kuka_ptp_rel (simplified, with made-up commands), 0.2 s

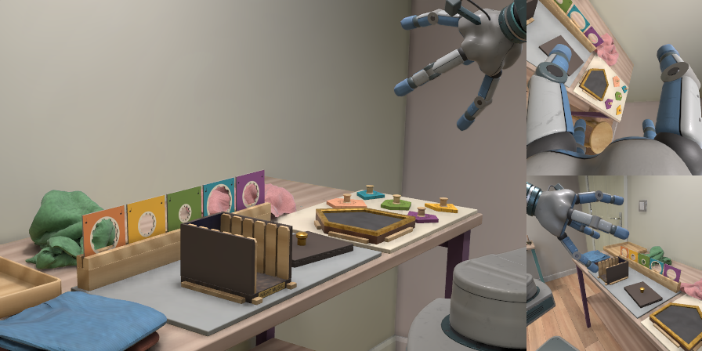R joints 129 -26 -38 133 -60 28 71, 168 -403 1120, 67 -55 -50, -53 -82 21, 160, tips 0 -93 158, 93 0 158, 0 93 158, -93 0 158. Torso joints 494. Base. Camera 141 1061 1248, 21 -96 -21, -98 -21 2

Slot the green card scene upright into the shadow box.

PTP_REL {A1 -4.31, A2 0.38, A3 -1.30, A4 -0.43, A5 3.06, A6 3.25, A7 0.09}
GRIP(143.8)
SET_thumb({thumb_x 0.0, thumb_y 11.0, thumb_z 0.0})
SET_index({index_x -11.0, index_y 0.0, index_z 0.0})
SET_middle({middle_x 0.0, middle_y -11.0, middle_z 0.0})
SET_ring({ring_x 11.0, ring_y 0.0, ring_z 0.0})
